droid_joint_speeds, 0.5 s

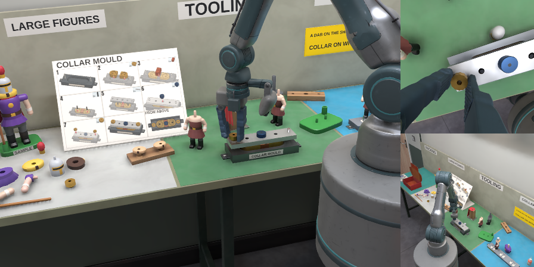R joints -23 32 124 0 25 -109, 434 175 71, 0 0 -100, -74 -68 0, 28. Torso joints 193. Base. Camera -607 779 691, 81 -37 -45, -44 -90 -5

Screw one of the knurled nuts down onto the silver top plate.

[-0.06, 0.01, -0.03, -0.03, 0.02, 2.20, 1.00, 0.000, 0.000, 0.000, 0.000]
